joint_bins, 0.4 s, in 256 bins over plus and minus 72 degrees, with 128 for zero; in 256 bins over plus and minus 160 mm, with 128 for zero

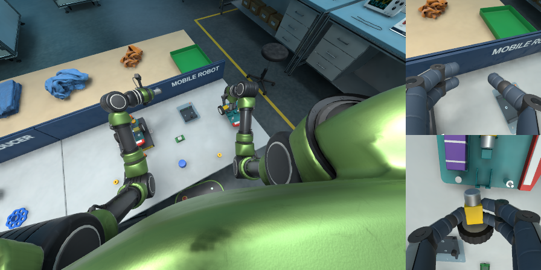R joints 19 6 119 22 -84 157, 526 -322 965, 8 6 -100, -98 -18 -8, 18, tips 0 -17 145, 12 18 146, -12 18 146. L joints -6 16 116 47 -85 77, 655 63 1110, 78 -21 -58, -26 -97 0, 40, tips 0 29 145, 12 -28 147, -12 -28 146. Torso joints 649. Base. Camera 92 -21 1633, 41 -14 -90, -33 -94 0

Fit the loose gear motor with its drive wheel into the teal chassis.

132 130 118 127 129 131 6 128 128 128 128 128 128 128 128 128 128 128 128 128 128 128 81 128 128 128 128 128 128 128 128 128 128 128 128 128
